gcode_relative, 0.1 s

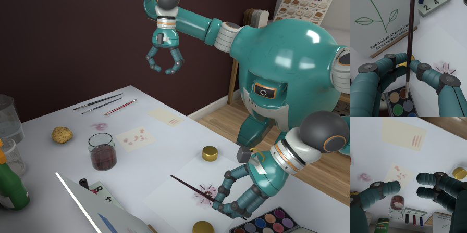R 464 -223 211, 12 5 -99, -42 91 0, 22, tips 0 -20 130, 12 19 130, -12 19 131. L 673 210 118, 50 -42 -76, -63 -78 1, 1, tips 0 10 145, 12 -9 146, -12 -9 146. Base. Camera 966 380 536, -57 -62 -54, -74 67 1

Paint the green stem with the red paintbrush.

T1 G91 G1 X0.0 Y0.0 Z0.0 A0.0 B0.0 C0.0 S22.4
T2 G91 G1 X-1.3 Y8.0 Z-7.8 A0.9 B0.6 C0.4 S0.0
